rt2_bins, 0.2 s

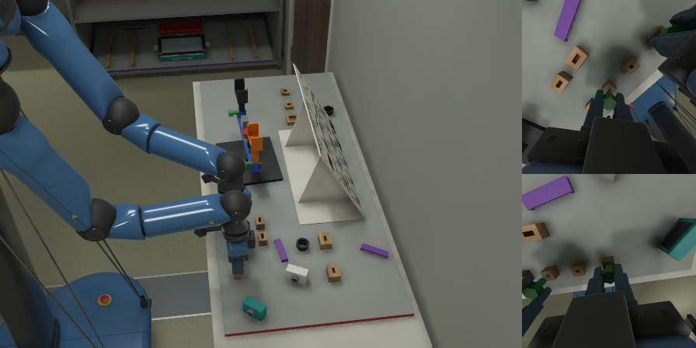R 536 -197 63, 0 1 -100, 1 -100 -1, 20. L 537 -76 74, 0 0 -100, -87 -50 0, 20. Base. Camera 466 -1187 1348, 9 71 -70, 99 -13 0

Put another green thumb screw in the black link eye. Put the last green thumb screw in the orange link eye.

0 128 128 129 128 128 128 230 128 133 144 123 129 139 229 128 128 128
